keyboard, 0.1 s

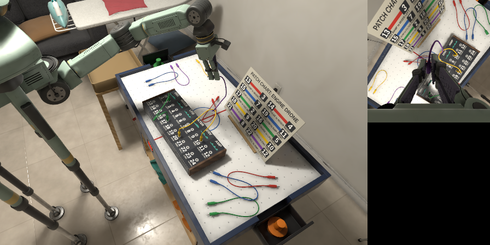R 127 593 720, 30 95 -12, -46 4 -89, 11. Base. Camera 1660, 0 78 63, 100 0 0

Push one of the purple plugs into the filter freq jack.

> a1 r24 s4 k1 q2 l1 x3
